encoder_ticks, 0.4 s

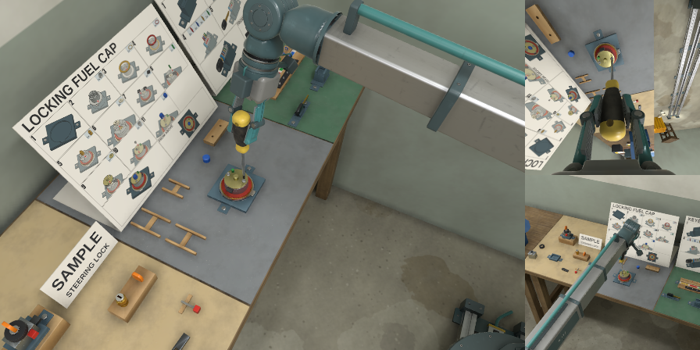R joints 33 94 174 170 19 -91 -79, 772 -387 212, 22 23 -95, -73 69 0, 32. Torso joints 703. Base. Camera 748 157 828, -2 -58 -81, -100 2 1
2427,3120,174,170,2259,1017,1149,32,703,0,0,2048

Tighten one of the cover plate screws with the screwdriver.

2424,3116,174,170,2254,1024,1148,20,703,0,0,2048
